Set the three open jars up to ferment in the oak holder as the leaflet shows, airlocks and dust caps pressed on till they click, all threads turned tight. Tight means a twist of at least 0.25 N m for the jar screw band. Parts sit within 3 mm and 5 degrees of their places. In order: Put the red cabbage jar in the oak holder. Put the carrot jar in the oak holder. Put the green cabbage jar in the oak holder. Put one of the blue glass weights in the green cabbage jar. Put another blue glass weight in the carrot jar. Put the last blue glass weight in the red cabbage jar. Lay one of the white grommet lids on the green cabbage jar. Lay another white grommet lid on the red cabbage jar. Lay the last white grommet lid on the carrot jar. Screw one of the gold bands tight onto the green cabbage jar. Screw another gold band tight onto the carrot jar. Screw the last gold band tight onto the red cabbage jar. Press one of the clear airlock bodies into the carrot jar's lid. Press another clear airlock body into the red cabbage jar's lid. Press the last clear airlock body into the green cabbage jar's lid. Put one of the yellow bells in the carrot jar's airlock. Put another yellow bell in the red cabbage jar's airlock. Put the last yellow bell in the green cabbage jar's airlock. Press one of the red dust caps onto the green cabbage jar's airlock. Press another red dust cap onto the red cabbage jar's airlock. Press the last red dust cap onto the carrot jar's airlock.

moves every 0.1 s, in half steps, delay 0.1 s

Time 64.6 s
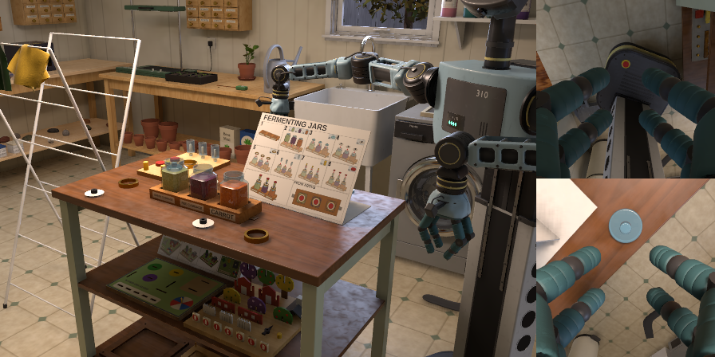C520 R510633728494600498482501598034t519475631i519525631m481525631r481475631e583566698 L597635506500600500428500570022t518519631i519481631m481482631r481519631e660569463

R501560499
R501540499
hold
hold
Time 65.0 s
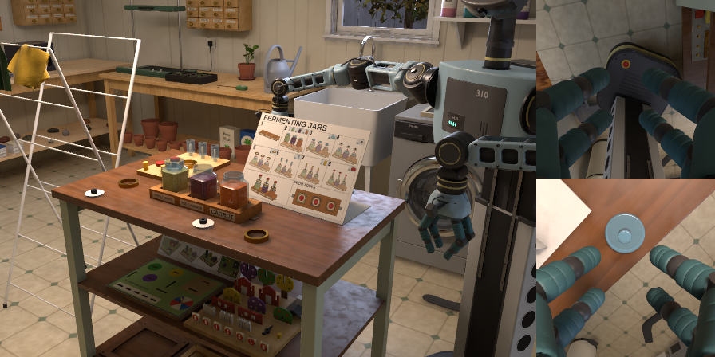C520 R510643728493600498481500598034t519475631i519525631m481525631r481475631e581570697 L598635506500600500428500570022t518519631i519481631m481482631r481519631e660569463

hold
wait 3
R504496499
hold
hold
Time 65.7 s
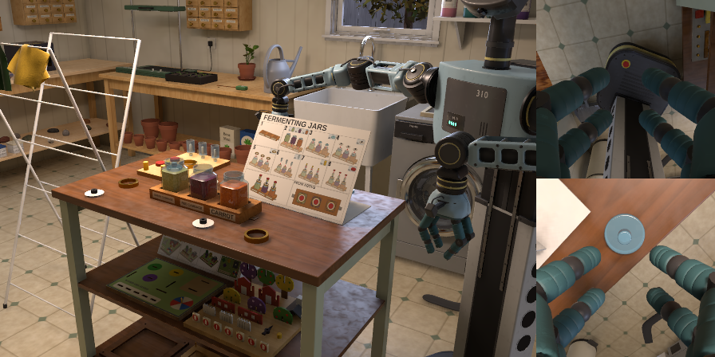C520 R510643728493600499481500598034t519475631i519525631m481525631r481475631e581570697 L598635506500600500428500570022t518519631i519481631m481482631r481519631e660569463

hold
R508512500
R514530500
R516560502500500503500
